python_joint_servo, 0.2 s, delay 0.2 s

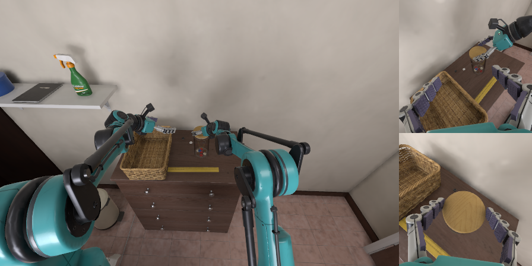R joints -10 44 125 19 44 153, 809 19 201, 66 35 -66, 47 -88 0, 98. L joints 16 19 117 47 59 115, 688 194 341, 66 -47 -59, -58 -81 0, 116. Torso joints 309. Camera 60 4 872, 73 3 -68, 4 -100 0
right.servo_j([-0.174, 0.772, 2.179, 0.338, 0.772, 2.679])
right.gripper.move(0.098)
left.servo_j([0.271, 0.323, 2.039, 0.822, 1.035, 2.010])
left.gripper.move(0.116)
torso.move(0.309)

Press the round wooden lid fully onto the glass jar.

right.servo_j([-0.173, 0.775, 2.191, 0.338, 0.772, 2.678])
right.gripper.move(0.084)
